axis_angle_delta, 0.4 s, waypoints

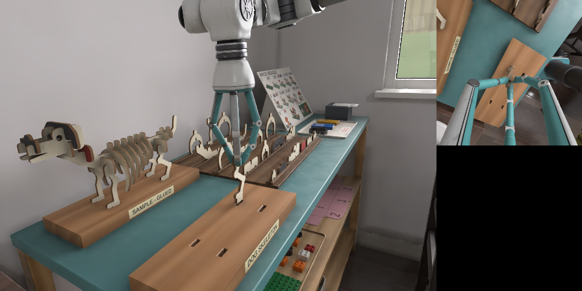R 467 -120 133, -2 0 -100, -86 50 2, 4, tips 0 -7 199, 7 6 200, -7 6 199. Base. Camera 471 459 342, 6 -95 -29, -100 -4 -5

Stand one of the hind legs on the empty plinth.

position: 0.0 -0.1 -0.6; rotation: 0.34 0.73 -0.59 0.1; gripper: 1.0; thumb: 0.0 2.1 -0.9; index: -0.8 -1.6 -0.6; middle: 0.8 -1.6 -0.6
base: 0.0 0.0 0.0
